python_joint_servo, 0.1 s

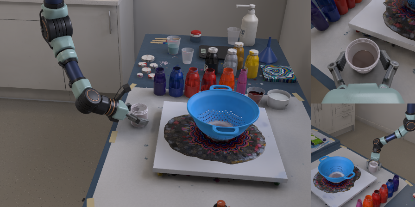R joints 10 -15 72 68 -67 63, 239 158 30, 29 81 -50, 94 -34 0, 86. Torso joints 536. Base. Camera 1102 -606 795, -61 59 -52, 69 72 1
arm.servo_j([0.181, -0.269, 1.251, 1.193, -1.164, 1.107])
arm.gripper.move(0.086)
torso.move(0.536)
base.move(0.000, 0.000, 0.000)

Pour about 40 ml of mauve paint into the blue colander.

pass
